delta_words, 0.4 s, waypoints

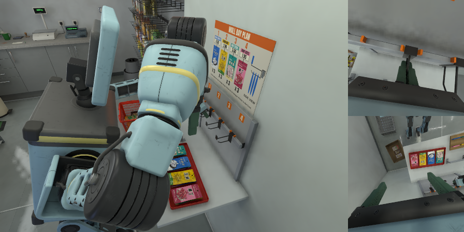R 27 302 406, 0 100 1, -30 -1 96, 110. L 184 631 860, 51 84 16, 30 0 -95, 3. Base. Camera 1674, 0 59 80, 100 0 0

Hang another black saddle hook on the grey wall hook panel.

R right 0 L down 3 tipaway 0 close 3 B500500500
